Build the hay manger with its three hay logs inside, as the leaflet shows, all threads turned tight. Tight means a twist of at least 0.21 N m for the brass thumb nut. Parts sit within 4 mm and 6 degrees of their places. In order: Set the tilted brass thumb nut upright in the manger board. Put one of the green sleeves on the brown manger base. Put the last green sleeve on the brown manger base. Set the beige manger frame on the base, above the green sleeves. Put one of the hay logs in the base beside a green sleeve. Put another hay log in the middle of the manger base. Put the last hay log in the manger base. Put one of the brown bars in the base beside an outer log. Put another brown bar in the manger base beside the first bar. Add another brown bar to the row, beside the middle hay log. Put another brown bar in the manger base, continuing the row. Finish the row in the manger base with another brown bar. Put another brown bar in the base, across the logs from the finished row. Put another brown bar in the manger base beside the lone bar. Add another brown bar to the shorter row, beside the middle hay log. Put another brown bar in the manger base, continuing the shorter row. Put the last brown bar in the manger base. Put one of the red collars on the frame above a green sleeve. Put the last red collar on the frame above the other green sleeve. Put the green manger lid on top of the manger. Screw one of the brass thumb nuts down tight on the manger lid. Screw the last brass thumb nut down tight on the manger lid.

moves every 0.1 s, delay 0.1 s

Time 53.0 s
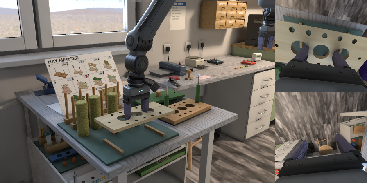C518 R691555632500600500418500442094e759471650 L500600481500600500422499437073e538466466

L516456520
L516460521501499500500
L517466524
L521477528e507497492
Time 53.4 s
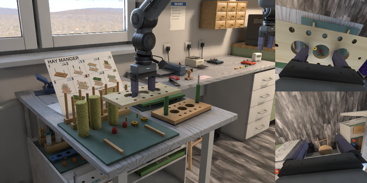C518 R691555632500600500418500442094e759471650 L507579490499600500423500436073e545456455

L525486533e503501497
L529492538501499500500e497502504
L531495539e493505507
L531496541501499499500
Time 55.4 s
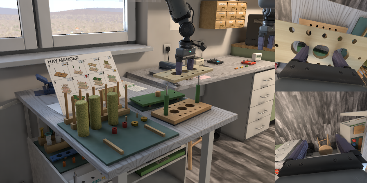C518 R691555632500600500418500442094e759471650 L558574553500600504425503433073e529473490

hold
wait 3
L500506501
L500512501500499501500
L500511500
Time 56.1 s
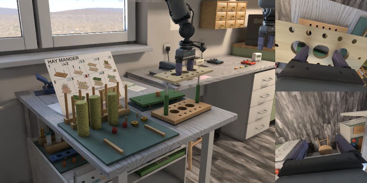C518 R691555632500600500418500442094e759471650 L558575553500600504426503433073e529473491

L500508500
L500507500
L500506500
L500506499
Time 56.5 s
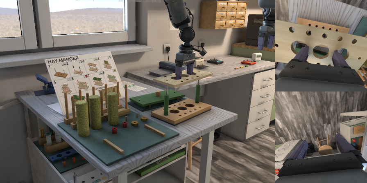C518 R691555632500600500418500442094e759471650 L558580553499600504426502433073e529475492

L500507499
L500508499
L500509500
L500509500
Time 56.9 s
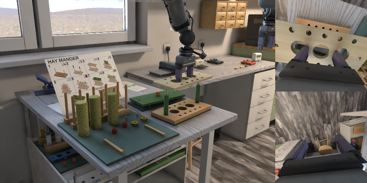C518 R691555632500600500418500442094e759471650 L558584553499600504426502433073e529477492

L500508500
L500505500
hold
hold
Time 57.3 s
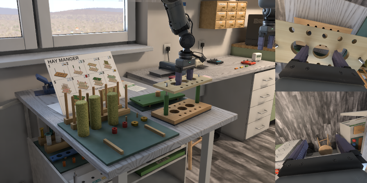C518 R691555632500600500418500442094e759471650 L558587553499600504426502433073e530479493

hold
L500507500498500499500
L500515501496499499500e499507517
L500516501497500500500
L500512500
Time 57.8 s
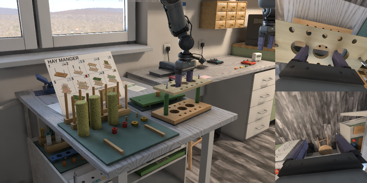C518 R691555632500600500418500442094e759471650 L558590553500600502426502433073e530480497

L499509499
L500506500
hold
hold
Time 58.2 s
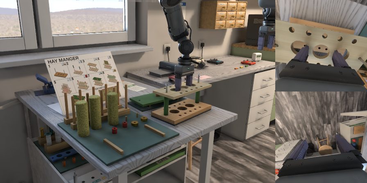C518 R691555632500600500418500442094e759471650 L558595553500600500426500433073e530482499

hold
L500499500
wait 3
L500500500500500500515
hold
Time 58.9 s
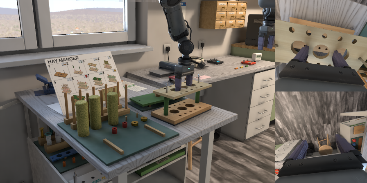C518 R691555632500600500418500442094e759471650 L558595553500600500426500433073e530482498

hold
hold
hold
hold
hold
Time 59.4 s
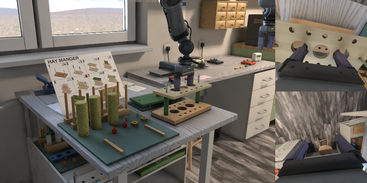C518 R691555632500600500418500442094e759471650 L558595553500600500426500433088e530482498

hold
L499490500
L498479499
L491470496
L484465493499499500478
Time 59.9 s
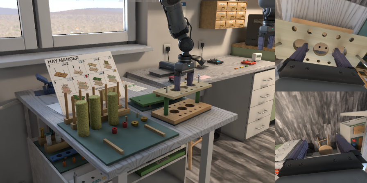C518 R691555632500600500418500442094e759471650 L557590553500600501426500433088e530480497

L476467489
L471474487500499500500
L470483486
L469492485
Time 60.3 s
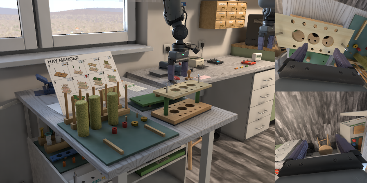C518 R691555632500600500418500442094e759471650 L548577549500600500427500432088e530472487

L462497483500499500500
L455500479
L452501477500499500500
L452501477500498500500
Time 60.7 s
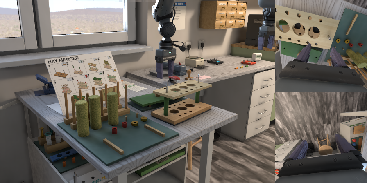C518 R691555632500600500418500442094e759471650 L531574542500600500427500431066e532467478

L451501478
L451501478
L452501478500499500500
L452502478500498501500
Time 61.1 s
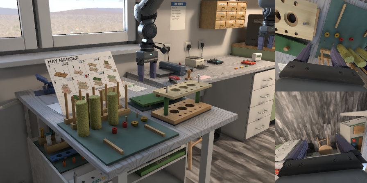C518 R691555632500600500418500442094e759471650 L509575532500600500429501430066e534466475

L452502478499498501500e496500509
L453501478
L456500480500499501500
L463502482500499500500
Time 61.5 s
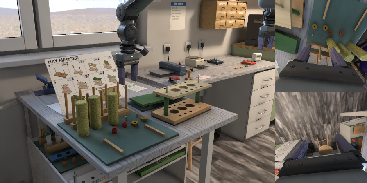C518 R691555632500600500418500442094e759471650 L488575523500600500430500428066e532466479

L471505486500499500500
L479508491
L489511495
L496512498
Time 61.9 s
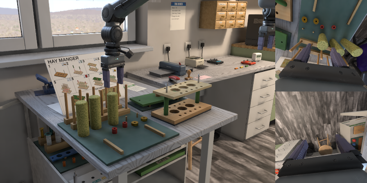C518 R691555632500600500418500442094e759471650 L474577516501600500431501427066e530470486

L499508499
hold
hold
hold
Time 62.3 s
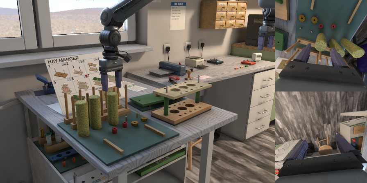C518 R691555632500600500418500442094e759471650 L473581516500600500431500428066e529472488

hold
L500507500
L500513500
L501516500
L500516500
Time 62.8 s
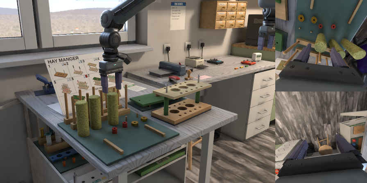C518 R691555632500600500418500442094e759471650 L473584516500600500431500427066e529473489

L500513499
L500509501
L500505500
hold
